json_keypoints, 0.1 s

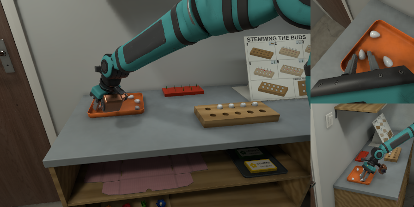R 853 341 816, 49 30 -82, 53 -85 0, 31. Camera 107 411 1155, 82 -37 -43, -42 -91 -3
{"arm": {"points": [794.1, 304.5, 914.4, 839.2, 362.2, 815.9, 866.0, 319.1, 816.1]}}

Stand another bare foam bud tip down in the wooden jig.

{"arm": {"points": [794.1, 304.1, 909.5, 839.1, 361.7, 811.0, 866.0, 318.7, 811.1]}}
